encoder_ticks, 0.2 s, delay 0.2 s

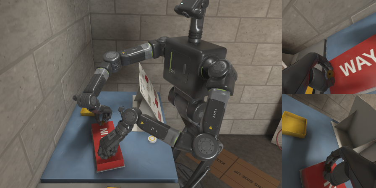R joints 80 11 -102 58 100 -108 -161, 456 -126 69, 0 0 -100, -87 -50 0, 18, tips 16 30 124, 24 63 125, 6 63 125, -10 42 56, -22 42 51. L joints 42 30 -54 102 24 -78 49, 506 119 69, 0 0 -100, -100 9 0, 18, tips 15 -30 124, 24 -62 125, 7 -64 125, -10 -42 56, -22 -42 51. Torso joints 386. Base. Camera 707 759 750, -42 -77 -49, -88 47 3
2955,2168,887,2706,3187,819,213,18,16,30,124,24,63,125,6,63,125,-10,42,56,-22,42,51,2529,2394,1432,3213,2319,1159,2604,18,15,-30,124,24,-62,125,7,-64,125,-10,-42,56,-22,-42,51,386,0,0,2048

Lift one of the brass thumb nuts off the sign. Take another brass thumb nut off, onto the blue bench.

2973,2285,922,2832,3252,871,382,3,17,49,118,22,53,122,6,54,121,-10,42,57,-21,42,51,2558,2406,1442,3247,2350,1142,2568,4,17,-50,118,22,-52,122,6,-54,121,-11,-42,57,-22,-42,51,385,0,0,2048
